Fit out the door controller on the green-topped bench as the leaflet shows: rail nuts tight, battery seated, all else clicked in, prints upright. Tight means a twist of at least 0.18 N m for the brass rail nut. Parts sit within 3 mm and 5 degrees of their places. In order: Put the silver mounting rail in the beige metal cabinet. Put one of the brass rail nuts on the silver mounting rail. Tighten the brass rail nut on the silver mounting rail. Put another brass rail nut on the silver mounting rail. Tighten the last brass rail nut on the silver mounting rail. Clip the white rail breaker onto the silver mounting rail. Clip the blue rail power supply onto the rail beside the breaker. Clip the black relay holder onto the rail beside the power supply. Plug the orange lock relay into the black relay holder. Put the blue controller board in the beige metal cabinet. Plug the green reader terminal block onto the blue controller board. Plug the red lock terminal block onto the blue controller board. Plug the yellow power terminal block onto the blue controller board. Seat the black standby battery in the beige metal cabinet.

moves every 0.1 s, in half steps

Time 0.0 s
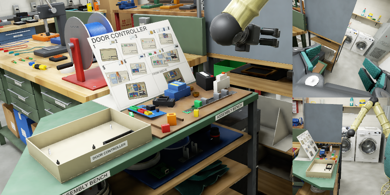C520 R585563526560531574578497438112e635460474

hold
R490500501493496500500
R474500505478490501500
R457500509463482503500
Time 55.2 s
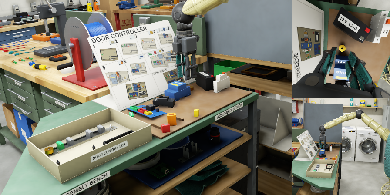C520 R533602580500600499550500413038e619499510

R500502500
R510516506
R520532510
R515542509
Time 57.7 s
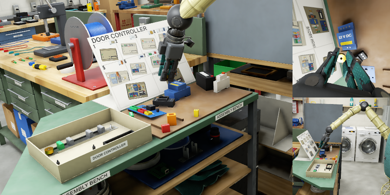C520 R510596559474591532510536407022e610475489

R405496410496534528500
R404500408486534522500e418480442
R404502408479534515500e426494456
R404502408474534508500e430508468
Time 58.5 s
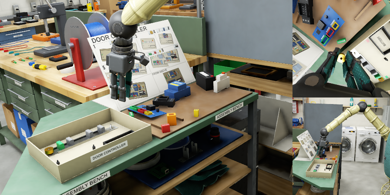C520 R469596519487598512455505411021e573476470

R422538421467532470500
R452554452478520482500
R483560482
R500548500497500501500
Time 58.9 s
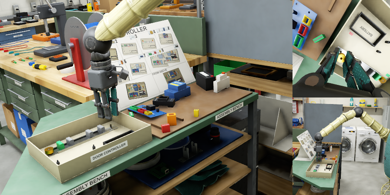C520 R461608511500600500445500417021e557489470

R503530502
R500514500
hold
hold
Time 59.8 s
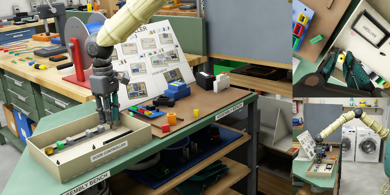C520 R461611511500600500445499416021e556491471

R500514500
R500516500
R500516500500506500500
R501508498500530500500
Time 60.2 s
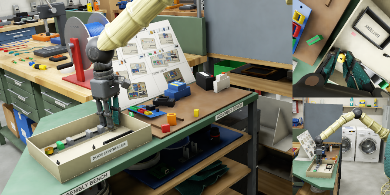C520 R461615511500600499444499417021e555492471

R501502498500554500500
R501502498501564498500e479494470
R501502498501562498510
R501502498500540500504
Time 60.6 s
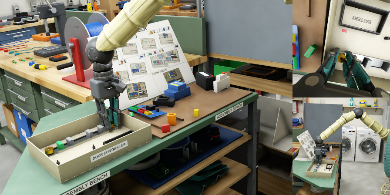C520 R461615511500600500414500448021e551491466

hold
hold
R500502500
hold
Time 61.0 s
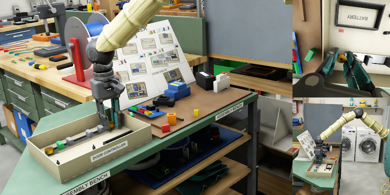C520 R461615511500600500411500454026e550491465

R498500499500496500500
R497500498500480500500
R497500493500464500500
R510500480500472500503
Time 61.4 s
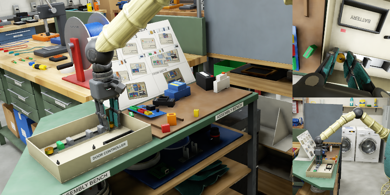C520 R461615510500600500419500442026e551491466

R522500469
R522498476
R514496500
R495500523
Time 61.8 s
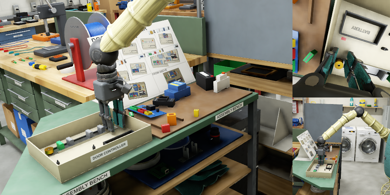C520 R465615506500600500421500438029e554487465

R478502536
R471502543
R471500539
R477500521
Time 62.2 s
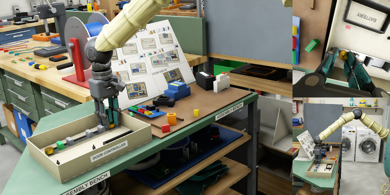C520 R459615514500600499422499438030e551494469

R486500500
R504500479
R521498466
R531498458
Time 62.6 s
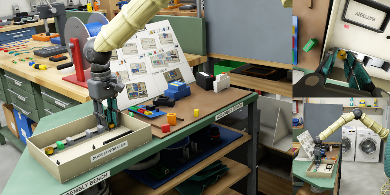C520 R460615512500600500421500438029e551492467

R531496458
R523498479
R513498501
R495500523
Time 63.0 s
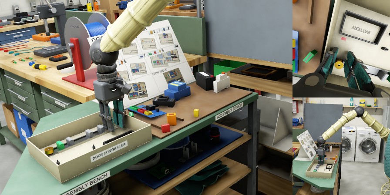C520 R465615507500600500421500438029e554487465

R478500536
R470502540
R471502539
R477500521
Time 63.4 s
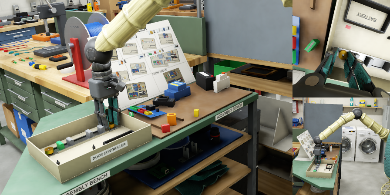C520 R459615514500600499421500438029e551494469

R486500500
R505500477e504490493
R522498464
R531496458
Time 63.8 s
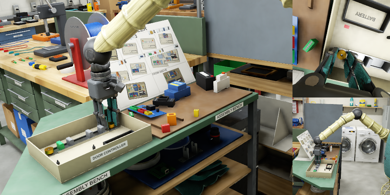C520 R460615512500600500421500438029e551493467

R530496460
R523498479
R513500501
R496500521
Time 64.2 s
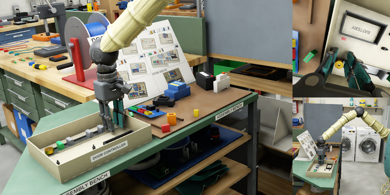C520 R465615507500600500421500438029e554488465

R478500536
R471502543
R470502540
R477500521
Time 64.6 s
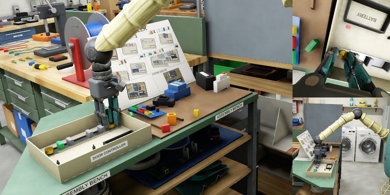C520 R459615514500600499421500438030e551494469

R486500500
R505500477
R522498464
R531498458
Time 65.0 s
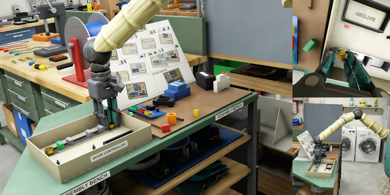C520 R460615512500600500421500438029e551492467

R530498460
R524498477
R513498501
R495500523
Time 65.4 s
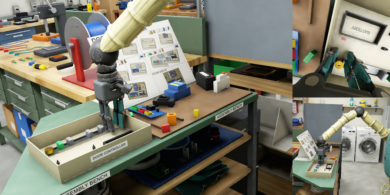C520 R465615507500600500421500438029e554488465

R478502536
R471502543
R473500540
R484500525
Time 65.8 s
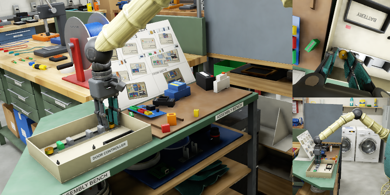C520 R459615514500600499421499438030e551494469

R495500511
hold
hold
R497500498
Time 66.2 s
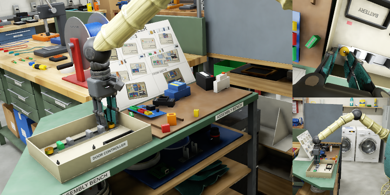C520 R458615515500600499421499438029e550495469

R494500491
R505500477e504488493
R520498463
R531498458
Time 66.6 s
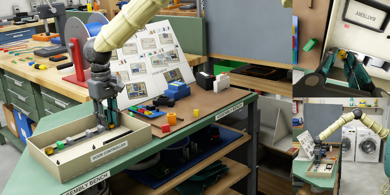C520 R460615512500600500421500438029e551492467

R531498458
R523500479
R513500501
R495500523
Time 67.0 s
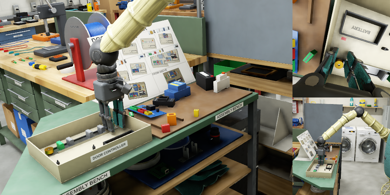C520 R465615507500600500421500438029e554488465

R478500536
R471500543
R471500539
R477500521
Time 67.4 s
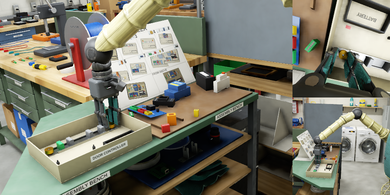C520 R459615514500600499422499438029e551494469

R486500500
R504500479
R522498464
R531498458
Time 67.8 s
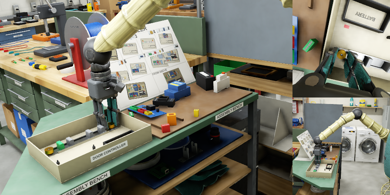C520 R460615512500600500421500438029e551492467

R530498460
R523498479
R514498500
R496500521
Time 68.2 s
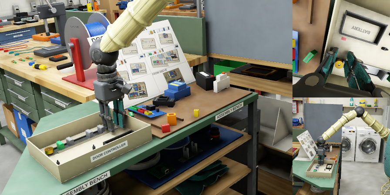C520 R465615507500600500421500438029e554487465

R478500536
R469502542
R470500540e486536522
R477500521
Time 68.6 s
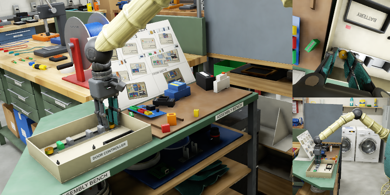C520 R459615514500600499422500438029e551494469

R486500500
R505500477
R520498463
R531498458
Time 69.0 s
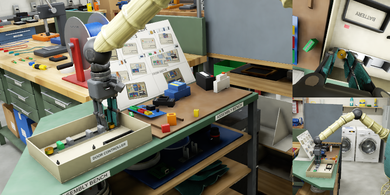C520 R460615512500600500421500438029e551493467

R531498458
R523498479
R513498501
R495500523
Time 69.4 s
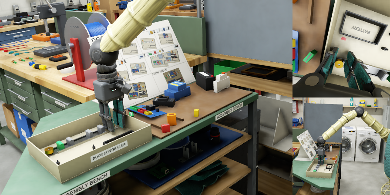C520 R465615507500600500421500438029e554488465

R478502536
R470502540
R471500539
R477500521
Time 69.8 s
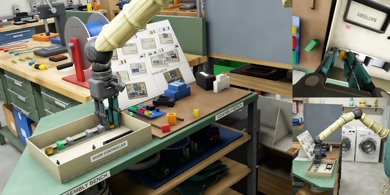C520 R459615514500600499421499438029e551494469

R486498500
R505500477
R522498464
R531498458
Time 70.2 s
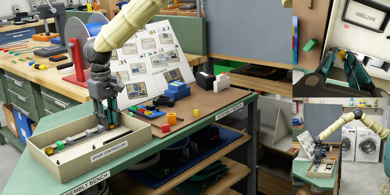C520 R460615512500600500421500438029e551492467

R530498460
R523500479
R514498500
R496500521
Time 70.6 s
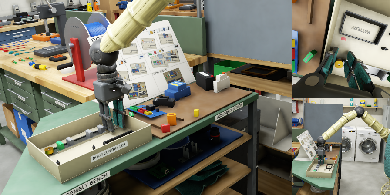C520 R465615507500600500421500438029e553488465

R478500536e493528526
R471500543
R470500540
R476500520
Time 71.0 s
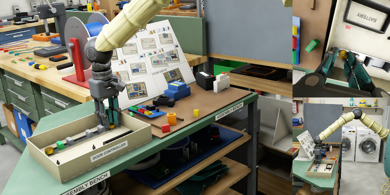C520 R459615514500600500422500438029e551494469

R484500499
R505500477
R520498468500496500500
R520498475500476500500
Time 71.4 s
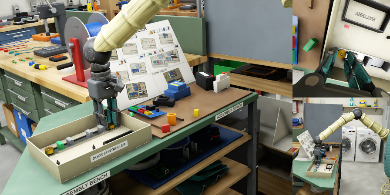C520 R460615512500600500422500437029e551493468

R511500493500460500471
R505500503500470500500
R503500502500488500500
R500500500
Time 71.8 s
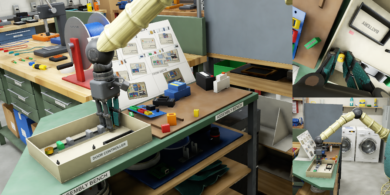C520 R461615511500600500436500423021e554492470

R500500500500502500500
R500500500500518500500
R500500500500532500500
R500500500500526500500
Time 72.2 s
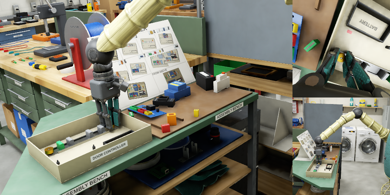C520 R461615511500600500430500429021e553492468

hold
hold
R500500500500520500500
R500500500500536500500
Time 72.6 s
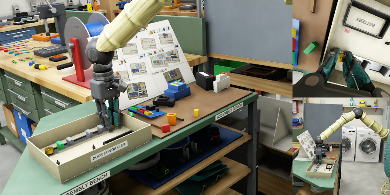C520 R461615511500600500424500435021e552491467

R500500500500528500500
hold
hold
R500500500500522500500
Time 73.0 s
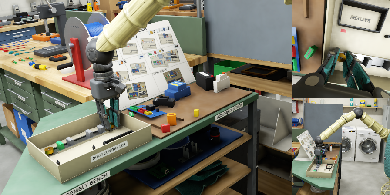C520 R461615511500600500415500447022e551491465

R500500500500536500500
R500500500500528500500
hold
hold
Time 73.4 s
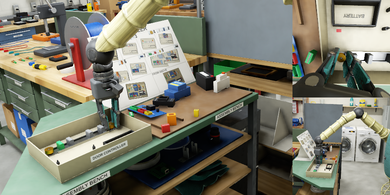C520 R461615511500600500408500462022e549491463

R500500500500504500510
R500500500500502500504
hold
hold
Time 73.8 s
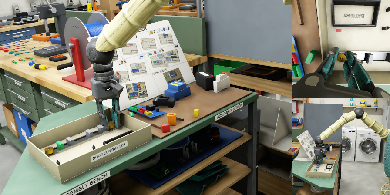C520 R461615511500600500407500462026e549491463

hold
hold
R501470498
R503438499
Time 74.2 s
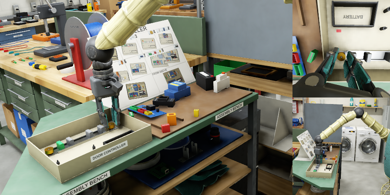C520 R461611511500600500407500462027e550490462

R514410508504494505500e541450490
R532406520511482509500e565434493
R564432545522466518500
R593464562532450525500
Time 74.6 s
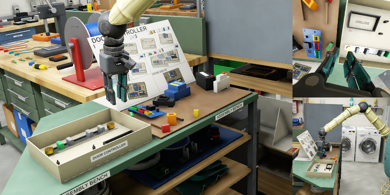C520 R471595518489599511416496446027e563476461

R607484566538444522500
R609486568538444514500
R605490565535444505500
R608492569534446495500
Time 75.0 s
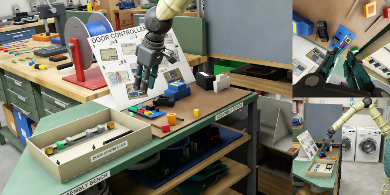C520 R494593532471592528447509416027e587464465

R610494569529448487500e587484531
R609494568526450481500e593494539
R610496569520450475500
R609498568516450470500
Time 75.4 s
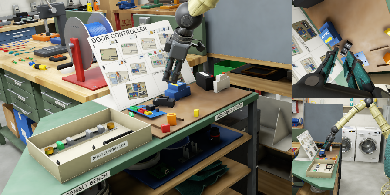C520 R519592547473591533485530406027e608463474

R605496565509450470500
R603494562503452469500
R600496560494454468500
R593498555488454469500
